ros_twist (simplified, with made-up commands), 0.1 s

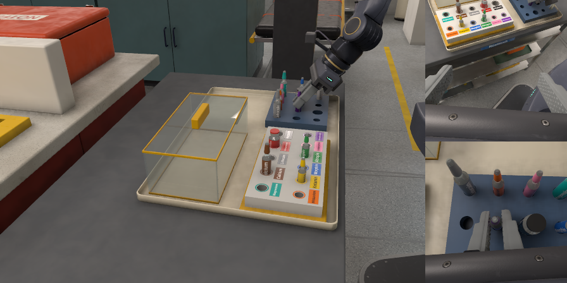R 440 -253 852, 58 -15 -80, -26 -97 0, 14. L 273 217 1082, 43 -61 -66, -77 -63 7, 110. Camera 745 650 1287, -7 -86 -51, -99 11 -4

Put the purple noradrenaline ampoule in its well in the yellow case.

right_twist: {linear: {x: -0.002, y: 0.010, z: 0.090}, angular: {x: 0.00, y: 0.00, z: 0.00}}
right_gripper: {position: 0.011}
left_twist: {linear: {x: 0.000, y: 0.000, z: 0.000}, angular: {x: 0.00, y: 0.00, z: 0.00}}
left_gripper: {position: 0.110}
